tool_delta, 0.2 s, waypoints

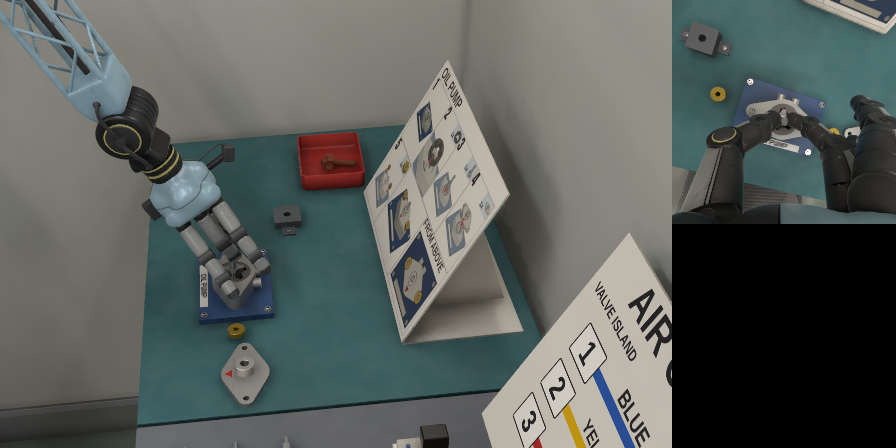R -201 1001 1337, 45 89 9, 35 -8 -93, 5, tips 0 -16 175, 30 95 176, 0 13 178, -30 105 172. Camera 1091, -2 58 81, 100 3 0

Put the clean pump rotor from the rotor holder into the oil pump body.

R497499505500500500495t500514494i500500500m500477489r500503498
